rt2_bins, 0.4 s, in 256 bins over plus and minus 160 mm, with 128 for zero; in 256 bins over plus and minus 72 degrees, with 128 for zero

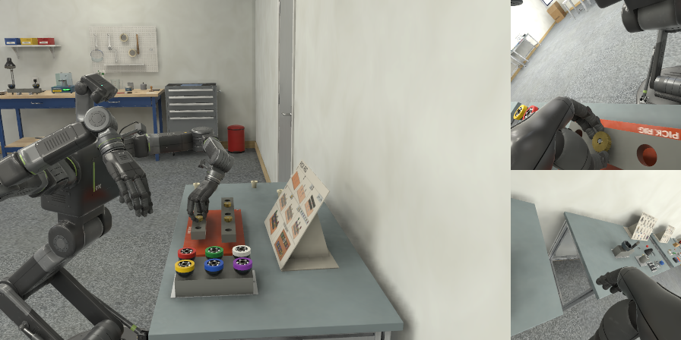R 474 -432 321, 0 1 -100, 88 -47 0, 96, tips 15 -12 123, 21 106 124, 4 106 125, -13 107 122, -28 104 102. L 422 83 92, 0 1 -100, 50 87 1, 25, tips 14 -26 125, 24 -66 126, 6 -65 126, -10 -43 56, -22 -42 51. Base. Camera 1074 -1406 706, -27 93 -26, 96 28 -1

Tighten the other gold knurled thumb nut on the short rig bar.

0 128 129 128 128 128 128 0 128 128 128 128 128 128 128 128 128 128 128 128 128 128 128 128 129 129 128 128 195 162 127 133 128 128 124 128 128 123 128 128 129 131 128 129 130 128 128 128
